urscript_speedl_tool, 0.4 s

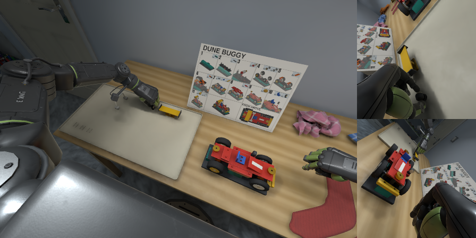R 429 516 165, -11 95 29, -81 -26 53, 0, tips 21 44 80, 17 48 125, 6 43 75, -10 40 66, -22 39 60. L -131 598 501, 7 98 18, -94 0 34, 10, tips 15 -29 124, 15 -65 125, 7 -43 74, -10 -40 66, -22 -39 60. Base. Head 22 55. Camera 624, 0 82 58, 100 0 0

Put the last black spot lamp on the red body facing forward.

speedl(in_tool([0.000, 0.000, 0.000, 0.00, 0.00, 0.00]), a=5) # right
rq_move(255) # right
set_thumb([0.000, 0.000, 0.000]) # right
set_index([0.000, 0.000, 0.000]) # right
set_middle([0.000, 0.000, 0.000]) # right
set_ring([0.000, 0.000, 0.000]) # right
set_little([0.000, 0.000, 0.000]) # right
speedl(in_tool([0.000, 0.000, 0.000, 0.00, 0.00, 0.00]), a=5) # left
rq_move(245) # left
set_thumb([0.000, -0.011, 0.000]) # left
set_index([0.001, 0.009, 0.000]) # left
set_middle([0.000, 0.000, 0.000]) # left
set_ring([0.000, 0.000, 0.000]) # left
set_little([0.000, 0.000, 0.000]) # left
set_base([0.000, 0.000, 0.000])
set_head([0.00, 0.00])
